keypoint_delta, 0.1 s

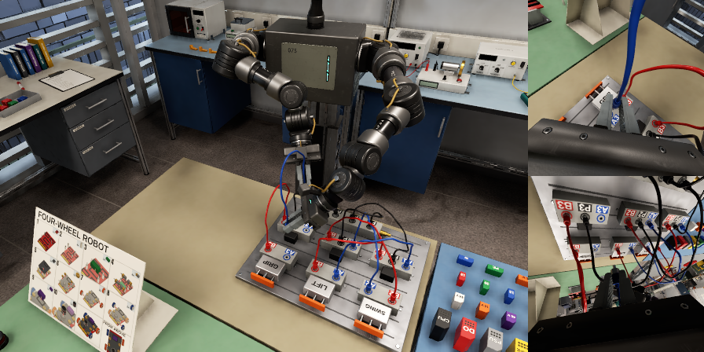R 96 713 842, 5 71 -70, 99 -13 -6, 12. L 36 746 707, -72 69 0, 0 0 100, 13. Base. Camera 940, -3 62 78, 100 4 0

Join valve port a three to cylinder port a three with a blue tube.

R511568492500495496477503500 L497558503501501486501500511 B500500500
